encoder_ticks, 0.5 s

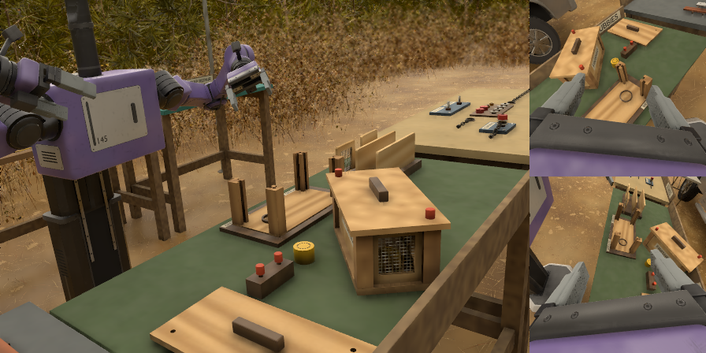R joints 152 99 63 117 -2 -100 136, 369 -279 406, 15 87 -47, 90 8 43, 94. L joints 139 111 65 142 90 64 -51, 414 241 326, 62 -63 -47, -79 -51 -35, 94. Torso joints 746. Base. Camera 1211 -843 528, -55 77 -31, 83 56 -8
3772,3178,2759,3376,2023,914,3597,94,3631,3313,2788,3663,3077,2775,1464,94,746,0,0,2048

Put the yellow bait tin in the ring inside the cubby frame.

3774,3179,2762,3380,2022,915,3601,94,3632,3322,2795,3666,3079,2785,1456,94,746,56,3,2117
